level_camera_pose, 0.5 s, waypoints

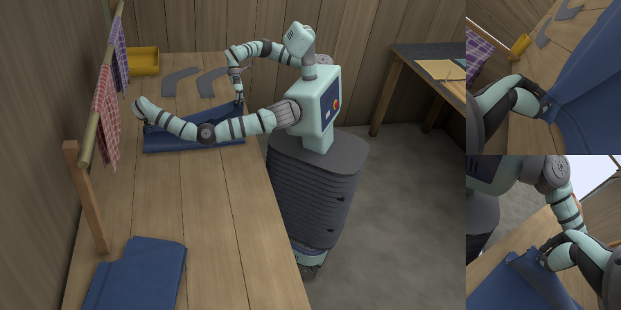R 56 898 1409, 1 100 -1, 15 -1 -99, 0, tips 15 40 101, 18 49 105, 2 45 105. L -350 1014 1343, 1 100 1, 24 1 -97, 0, tips 15 -38 101, 17 -51 105, 2 -47 104. Base. Camera 1893, 2 66 75, 100 -4 0
R514725602501600499515499401000t500500500i500500500m500500500 L413753586501600501524501403000t500500500i500500500m500500500 B500500500

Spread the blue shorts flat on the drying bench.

R512729614501600500515499401000t503525485i498475487m502489494 L412756588501600501524501403000t502474484i500523489m502511494
